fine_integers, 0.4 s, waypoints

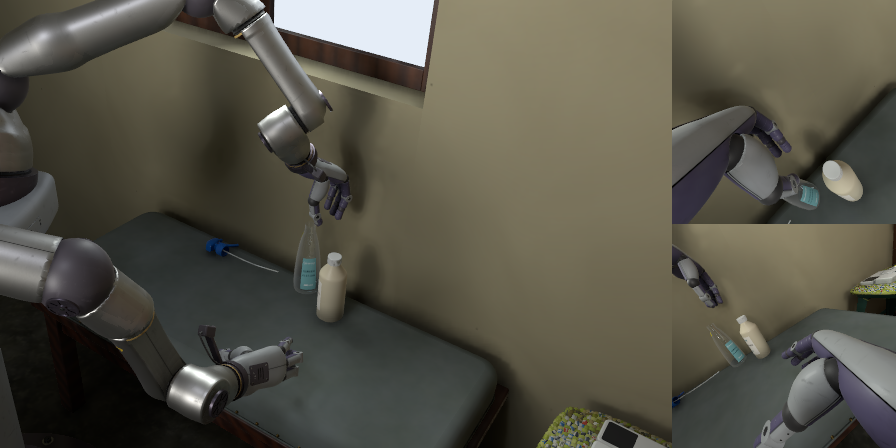R 486 222 88, -43 73 -53, 87 49 -2, 106, tips 16 -13 136, 28 115 137, 6 116 138, -18 116 134. L 529 509 231, 1 0 -100, -50 -87 0, 34, tips 17 -28 136, 25 -77 137, 6 -80 137, -15 -83 134. Camera 832 -688 989, -19 82 -53, 96 27 7
48622,22225,8782,-11134,-18866,-5887,10560,1604,-1262,13554,2839,11483,13728,550,11579,13784,-1763,11584,13386,52905,50936,23117,-30333,8113,-89,3416,1689,-2825,13562,2485,-7745,13746,550,-8038,13710,-1463,-8273,13372

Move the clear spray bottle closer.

48595,22320,8878,-11134,-18868,-5885,10533,1608,-1278,13609,2871,11425,13731,550,11575,13786,-1762,11577,13388,48304,54300,23117,-31377,967,-72,4288,1682,-2117,13689,2551,-8179,13842,550,-8134,13739,-1482,-8279,13370
